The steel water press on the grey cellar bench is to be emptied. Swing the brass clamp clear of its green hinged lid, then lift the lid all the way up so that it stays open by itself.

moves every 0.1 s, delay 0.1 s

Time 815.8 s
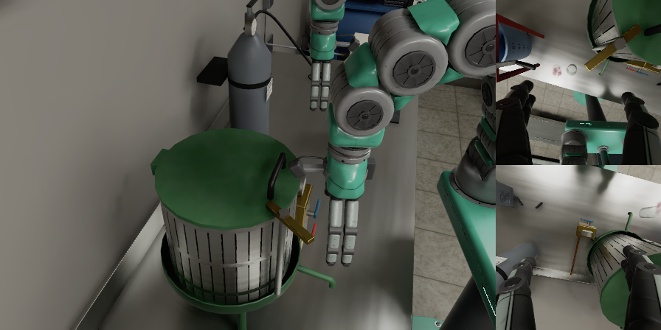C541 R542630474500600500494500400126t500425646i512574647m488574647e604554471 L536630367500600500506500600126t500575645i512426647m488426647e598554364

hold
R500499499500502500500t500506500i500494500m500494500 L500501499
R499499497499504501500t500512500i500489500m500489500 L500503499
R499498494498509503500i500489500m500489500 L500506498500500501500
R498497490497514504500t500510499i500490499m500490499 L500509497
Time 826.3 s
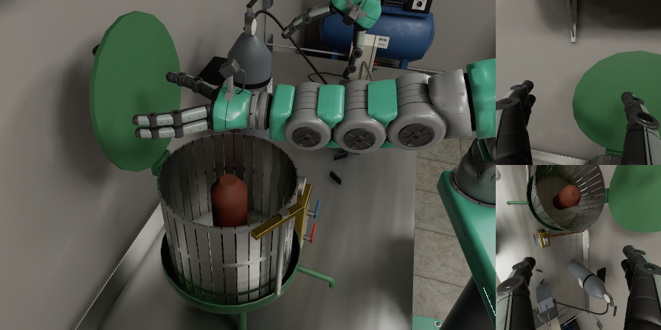C541 R536593446453587516418450527126t500425645i512574647m488574647e630547438 L465590396402499518518500598126t500575646i512426647m488426647e591569369

L540500494
L526501497
L513501499
hold
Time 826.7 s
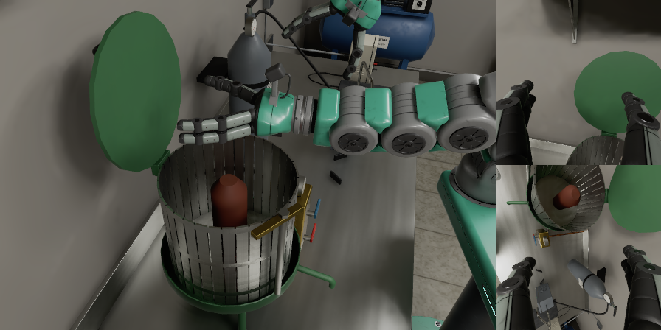C541 R536593446453587516418450527126t500425645i512574647m488574647e630547438 L482590393402499517517500598126t500575645i512426647m488426647e606565364

hold
hold
hold
hold
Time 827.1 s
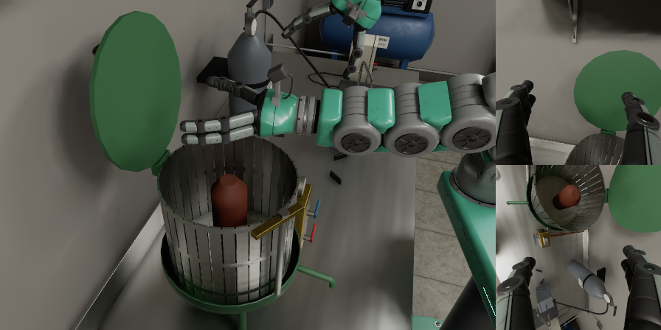C541 R536593446452587516418450527126t500425645i512574647m488574647e630547438 L483590393402500518518500598126t500575645i512426647m488426647e607564364

hold
hold
hold
hold
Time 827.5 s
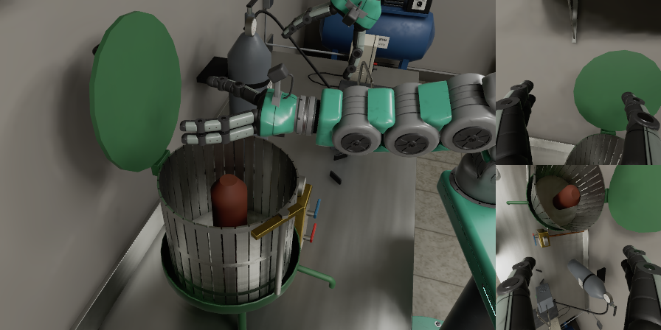C541 R536593446452587516418450527126t500425645i512574647m488574647e630547438 L483590393402500518518500598126t500575645i512426647m488426647e607564364

hold
hold
hold
hold
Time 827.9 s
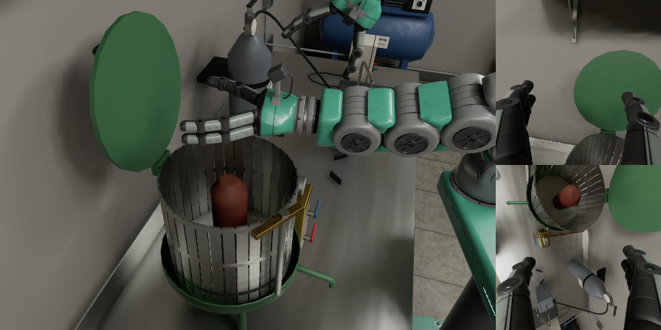C541 R536593446452587516418450527126t500425645i512574647m488574647e630547438 L483590393402500518518500598126t500575645i512426647m488426647e607564364

hold
hold
hold
hold
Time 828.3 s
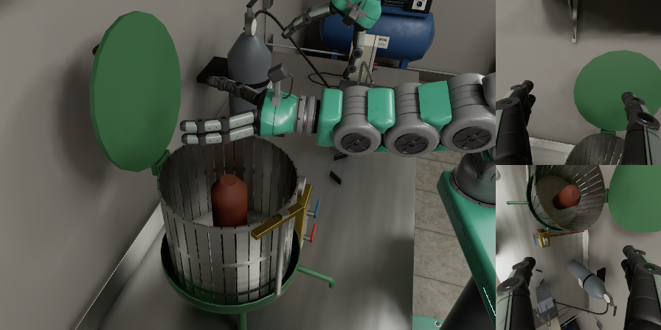C541 R536593446452587516418450527126t500425645i512574647m488574647e630547438 L483590393402500518518500598126t500575645i512426647m488426647e607564364

done
